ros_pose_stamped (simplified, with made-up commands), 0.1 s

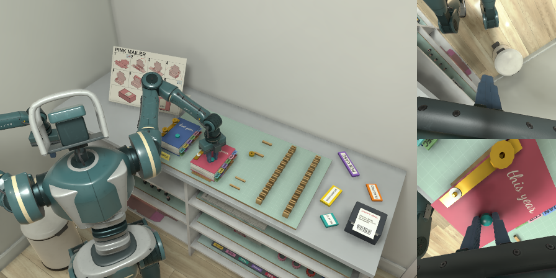R 66 -512 80, -1 0 -100, 10 -100 0, 22. L 331 100 155, 0 0 -100, 34 94 0, 0. Base. Camera -882 12 1233, 64 -34 -69, -46 -89 1
right_pose: {position: {x: 0.0663, y: -0.5124, z: 0.0797}, orientation: {x: 0.999, y: 0.048, z: -0.005, w: 0.000}}
right_gripper: {position: 0.0223}
left_pose: {position: {x: 0.3312, y: 0.1003, z: 0.1553}, orientation: {x: 0.171, y: 0.985, z: -0.002, w: 0.001}}
left_gripper: {position: 0.0000}
base: {forward: 0.0000, left: 0.0000, turn_left: 0.000}

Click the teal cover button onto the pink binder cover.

right_pose: {position: {x: 0.0656, y: -0.5127, z: 0.0806}, orientation: {x: 0.999, y: 0.048, z: -0.004, w: 0.000}}
right_gripper: {position: 0.0317}
left_pose: {position: {x: 0.3311, y: 0.1004, z: 0.1548}, orientation: {x: 0.171, y: 0.985, z: -0.002, w: 0.001}}
